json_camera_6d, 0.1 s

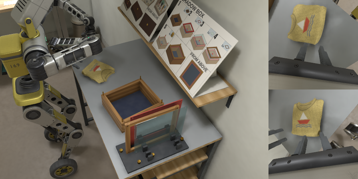R -352 -161 1614, 53 50 69, -27 87 -42, 40. L -271 -250 1722, 14 95 29, -79 -8 61, 36. Base. Camera 1945, 0 -70 -72
{"right": {"position": [-0.352, -0.161, 1.614], "rotation": [0.803, -0.034, -0.595, -0.273, 0.867, -0.417], "gripper": 0.040}, "left": {"position": [-0.271, -0.250, 1.722], "rotation": [-0.597, 0.314, -0.738, -0.790, -0.075, 0.608], "gripper": 0.036}, "base": [0.000, 0.000, 0.000]}

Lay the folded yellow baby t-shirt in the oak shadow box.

{"right": {"position": [-0.353, -0.162, 1.614], "rotation": [0.750, 0.108, -0.653, -0.404, 0.856, -0.323], "gripper": 0.040}, "left": {"position": [-0.271, -0.252, 1.721], "rotation": [-0.595, 0.311, -0.741, -0.794, -0.080, 0.603], "gripper": 0.036}, "base": [0.000, 0.000, 0.000]}
